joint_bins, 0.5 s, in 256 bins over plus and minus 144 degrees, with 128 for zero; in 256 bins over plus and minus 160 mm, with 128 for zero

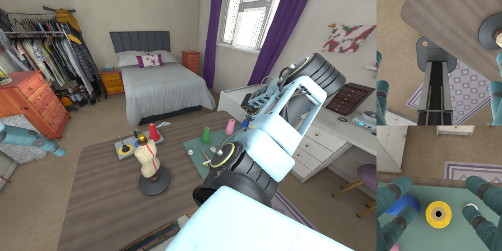R joints 33 126 -93 87 -104 43 16, 36 -809 165, -34 -58 -74, -86 51 0, 53, tips 19 -34 131, 19 34 131, -19 34 131, -19 -34 131. L joints 129 6 -100 71 -52 98 -26, 452 -14 405, 0 0 -100, 0 -100 0, 112, tips 19 66 131, 19 -66 131, -19 -66 131, -19 66 131. Torso joints 782. Base. Head -60 39. Camera 106 -66 624, 38 -67 -64, -87 -50 1

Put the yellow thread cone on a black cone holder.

128 126 127 127 127 127 131 122 128 128 128 128 128 128 128 128 128 128 128 128 128 128 128 128 128 128 128 255 128 128 128 128 128 128 128 128 128 128 128 128 128 128 128 128 128 128
